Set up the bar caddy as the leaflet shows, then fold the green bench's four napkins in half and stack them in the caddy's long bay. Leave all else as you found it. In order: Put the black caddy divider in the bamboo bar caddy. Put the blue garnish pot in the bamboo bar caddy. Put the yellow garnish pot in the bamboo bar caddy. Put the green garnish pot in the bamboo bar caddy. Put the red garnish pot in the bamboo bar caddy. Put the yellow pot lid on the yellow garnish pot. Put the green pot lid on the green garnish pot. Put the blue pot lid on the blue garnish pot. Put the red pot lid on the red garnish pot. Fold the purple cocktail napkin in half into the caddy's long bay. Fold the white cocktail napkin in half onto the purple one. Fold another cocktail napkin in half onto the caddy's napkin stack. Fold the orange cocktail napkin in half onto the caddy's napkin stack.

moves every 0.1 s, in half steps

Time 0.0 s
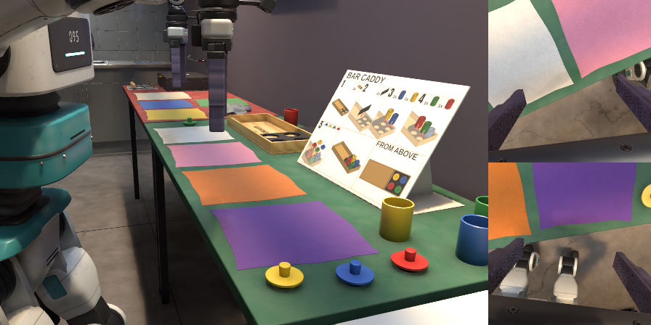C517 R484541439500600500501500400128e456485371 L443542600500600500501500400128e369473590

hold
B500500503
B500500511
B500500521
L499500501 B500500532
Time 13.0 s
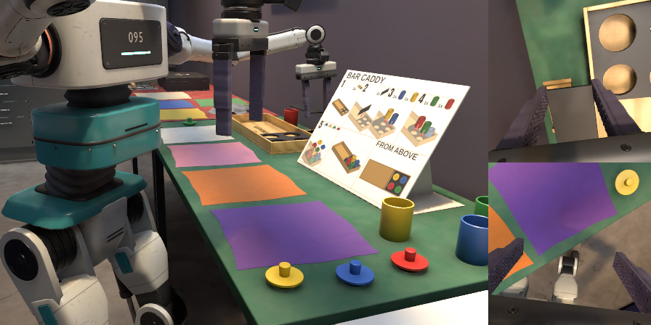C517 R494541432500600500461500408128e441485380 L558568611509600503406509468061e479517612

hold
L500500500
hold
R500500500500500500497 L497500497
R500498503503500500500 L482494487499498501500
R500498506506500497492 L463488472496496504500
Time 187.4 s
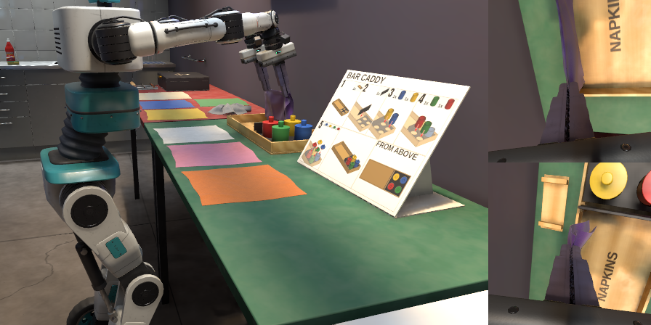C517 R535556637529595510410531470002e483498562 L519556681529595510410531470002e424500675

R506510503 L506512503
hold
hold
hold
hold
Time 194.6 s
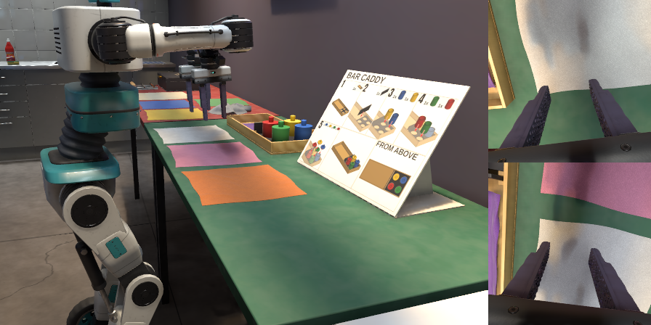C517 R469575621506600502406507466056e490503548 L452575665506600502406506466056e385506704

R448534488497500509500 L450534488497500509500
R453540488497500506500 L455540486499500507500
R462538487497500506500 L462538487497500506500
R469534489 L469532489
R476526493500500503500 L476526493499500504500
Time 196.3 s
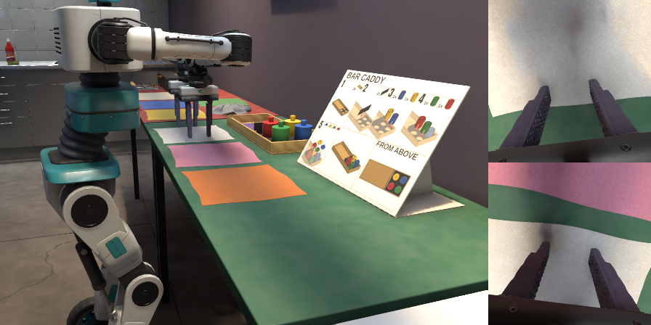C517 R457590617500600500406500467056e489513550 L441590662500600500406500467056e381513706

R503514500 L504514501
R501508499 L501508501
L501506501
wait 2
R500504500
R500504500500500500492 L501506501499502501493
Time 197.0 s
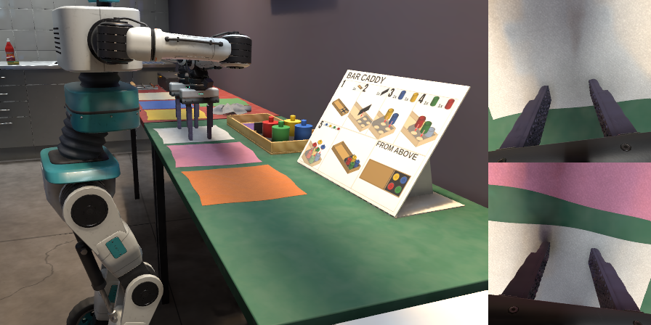C517 R457592617500600500405500468056e489514550 L441591662500600500406500467055e381514705

hold
hold
L501506501500500500504
L500506500
L499504499499500501500
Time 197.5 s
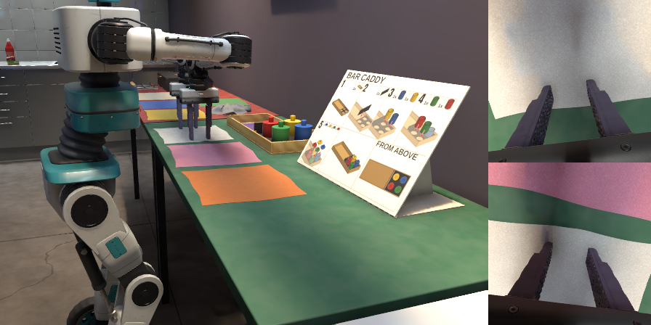C517 R457592617500600500405500468049e489514550 L442591662501600501405501468048e381514705

R503504500500500500494 L499504499499500501494
hold
hold
hold
hold
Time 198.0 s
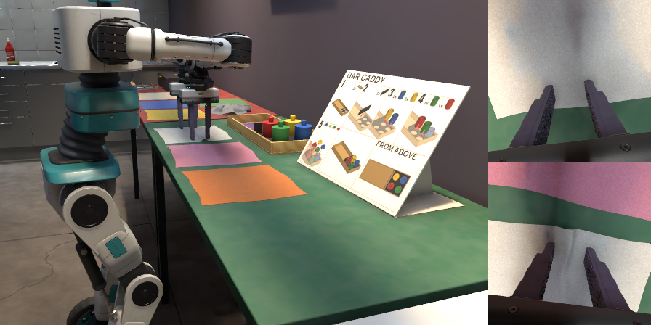C517 R457592617500600500405500467043e489514550 L442591662501600500405501468043e381514705

hold
R501504501500500500493 L497504500499500501493
hold
hold
R501504499500500500504
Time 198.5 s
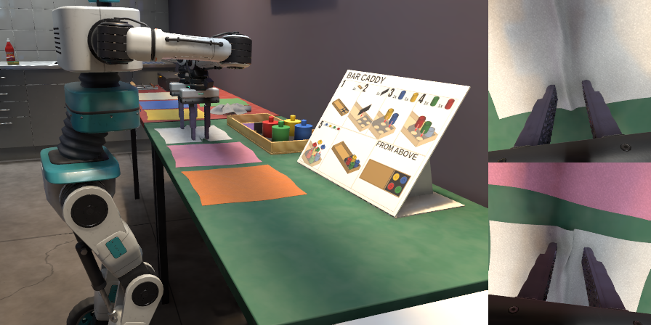C517 R457592617500600500405500467036e489514550 L442591662501600500405501468036e381514705

R500504500
hold
R500504500500500500493 L497504500499500501494
hold
hold
R500504500500500500504
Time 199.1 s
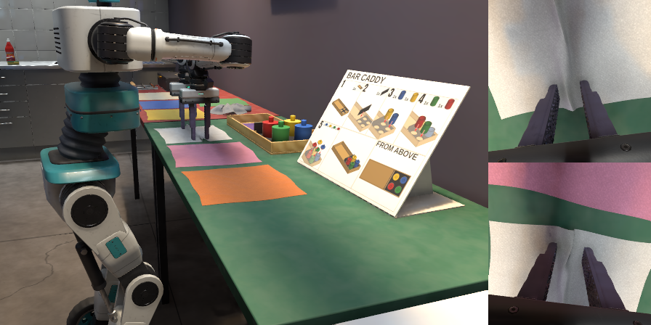C517 R457592617500600500405500467034e489514550 L442591662501600500405501468031e381514706

hold
hold
R500504500500500500494 L497504500501500501493
hold
R500504500500500500493
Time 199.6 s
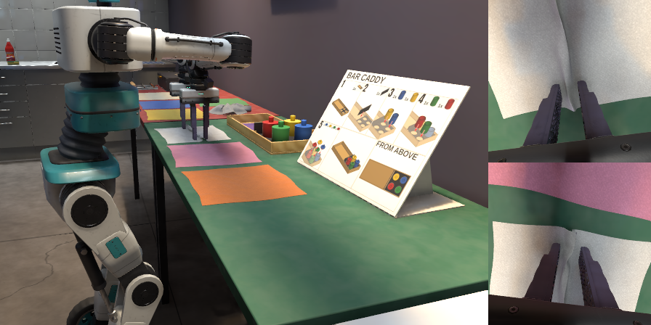C517 R457592617500600500405500467024e489514550 L442591662501600501405501468024e381514705

L497504500499500501500
R500504500500500500494 L497504500499500501494
hold
R501504499500500500493 L497504500499500501493
hold
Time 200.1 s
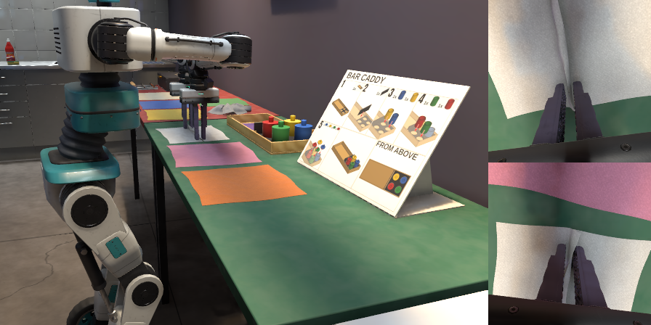C517 R457592617500600501405500467012e489514550 L442591662501600500405501468012e381514705

hold
R500504500499500499495 L497504500501500501496
hold
L497504500499500501500
L497504500499500501495
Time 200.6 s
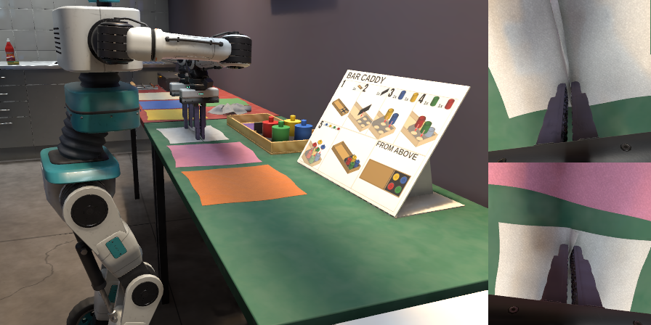C517 R457592617501600500406501467006e489513550 L442591662501600500405501468002e381514705

hold
hold
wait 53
R500492500 L497492500
R500478500 L497478500e499484501
R501462501500500500495 L500462500e497474503
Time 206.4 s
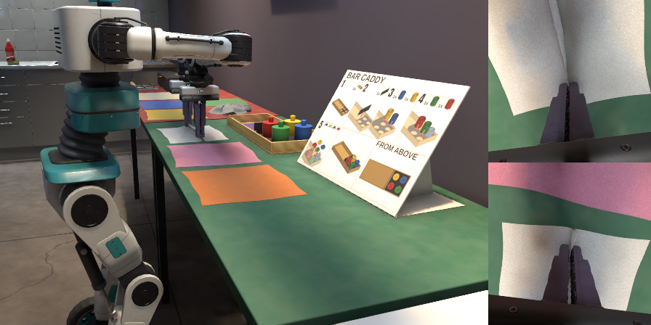C517 R457588617500600500405500467005e489512550 L442588662500600500405500468002e381512706

R501452501 L501454499e497478503
R500448500 L501448499
R500448500 L500446500
R499446501 L500446500
R500446500 L500448500
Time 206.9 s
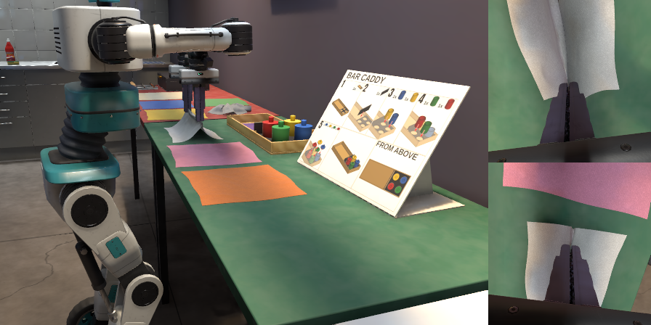C517 R457574617501600500406501467002e490505550 L442573662500600500405500468002e380506706

R500446500 L501448501
R501446501 L503446500
R503448500 L503448500
R504450501 L506450500
R510454501 L511454503e507472496
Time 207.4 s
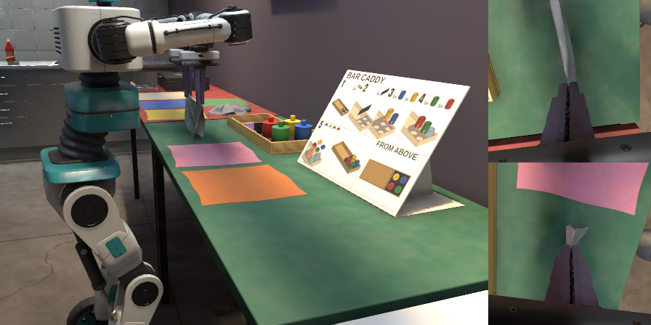C517 R458559618500600500406500467002e489498549 L443559662500600500405500468002e381501705

R517456503 L518456504e511474494
R527460504500500497500 L527462504500500497500
R534464505501502496500 L534466505503500494500
R538468507503502494500 L541468507501500493500
R544472507503500494500 L545472508501500493500
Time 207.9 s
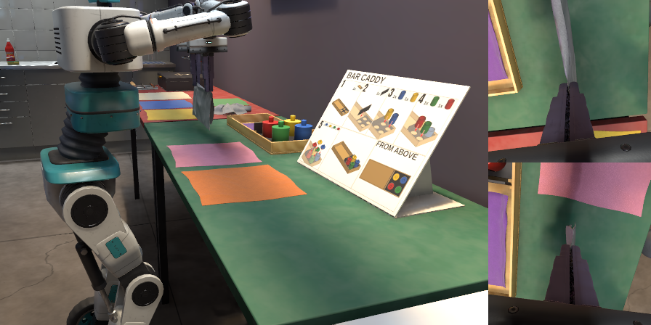C517 R466549619503600501405504468002e488492548 L451549663504600501405504468002e386496703

R548476508501500493500 L548476508503500494500
R550478510501500493500 L550478510503500494500
R551482511503500491500 L551482511503500491500
R551486511 L551488511503500491500
R552490512503500494500 L551492511503500494500
